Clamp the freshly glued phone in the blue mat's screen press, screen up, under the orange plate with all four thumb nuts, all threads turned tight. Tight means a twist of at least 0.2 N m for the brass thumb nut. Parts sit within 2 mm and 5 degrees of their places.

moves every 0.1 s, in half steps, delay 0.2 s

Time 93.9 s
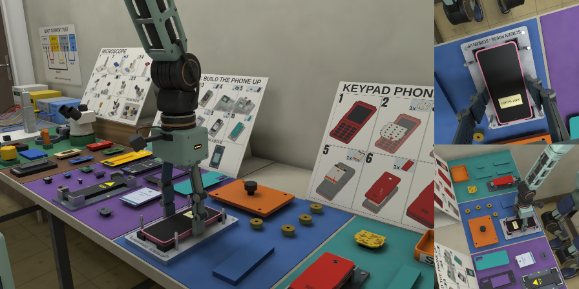C516 R485581413500600500426500568071e458435377

hold
R500500500
hold
hold
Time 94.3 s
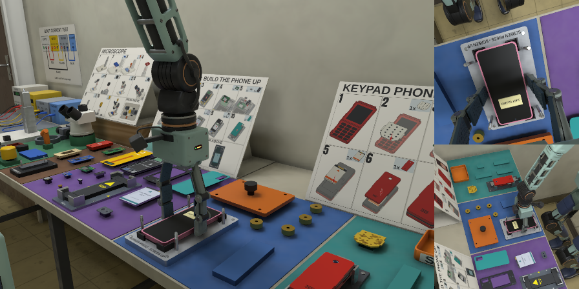C516 R485581413499600500426499568084e458435377

R500482500
R501464503500498500500
R513450512500492500500
R529450528500482500472
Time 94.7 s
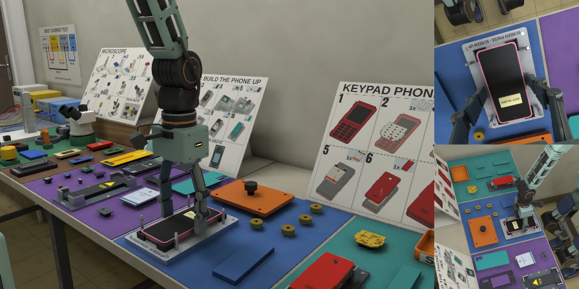C516 R485576413499600500426499567084e457433375

R551464550500466500500
R571480566500452500500
R581492576500442500500
R583494576501438498500
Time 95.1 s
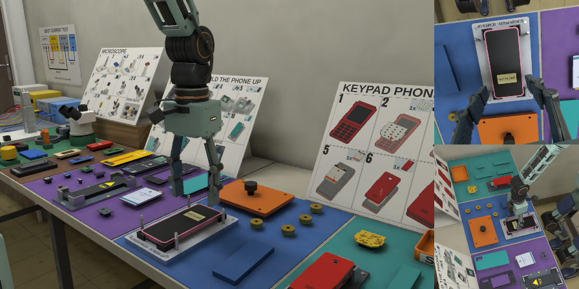C516 R495569423499600500412499548064e460435374

R583492576501438498500
R579492575503444499500
R573494569503454499500
R560496557503468499500
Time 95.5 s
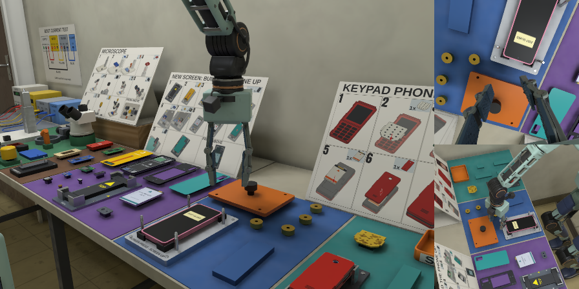C516 R515567441499600499400499501056e472447380

R537496535503482499500
hold
hold
hold
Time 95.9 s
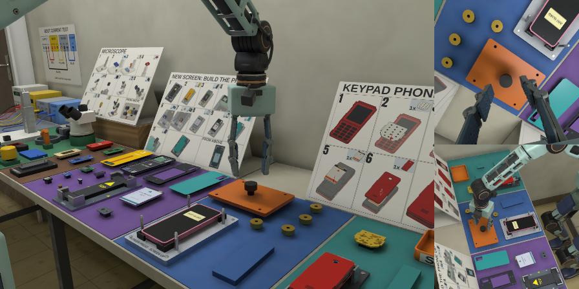C516 R521567447499600500401499490056e477455383

R502526501
R503548499
R502552501
R500536500
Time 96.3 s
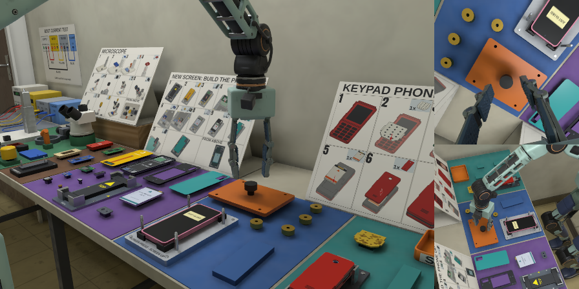C516 R521573446500600500401500490056e478458384

R500518500
hold
hold
R500500500500500500460
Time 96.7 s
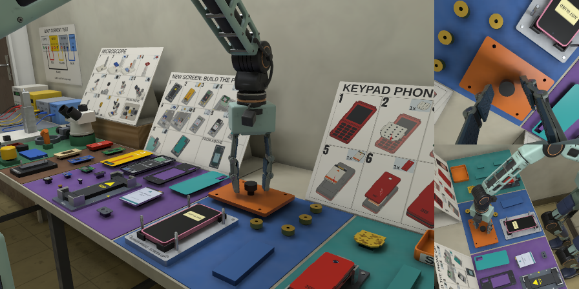C516 R521577447500600500401500490056e479460385

R500500500500500500460
R500500500500500500460
R500500500500500500460
R500500500500500500469
hold
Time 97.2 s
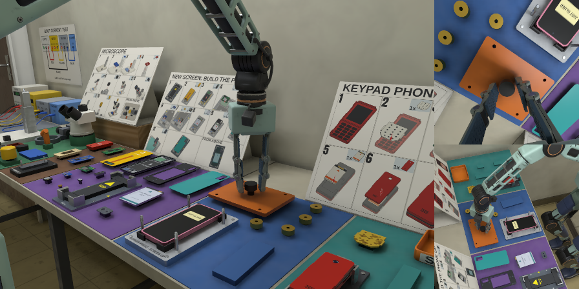C516 R521577447500600500401500490029e479460385

hold
hold
R500482500
R497462497500502500500
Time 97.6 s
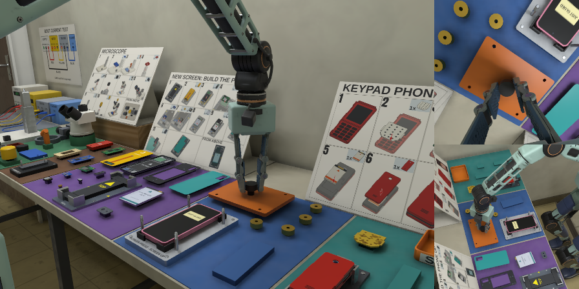C516 R521577447500600500401500490029e479460385

R481448481500516500500
R463448465500530500500
R455460457498546499500
R453476456498560499500
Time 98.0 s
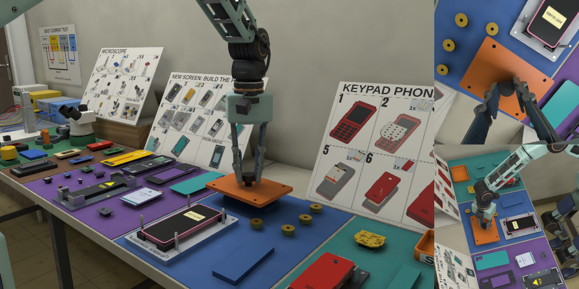C516 R517568443500600501400500501029e474451381

R456492459499566502500
R460496460499566502500
R463498463497564501500
R463498465497566501500
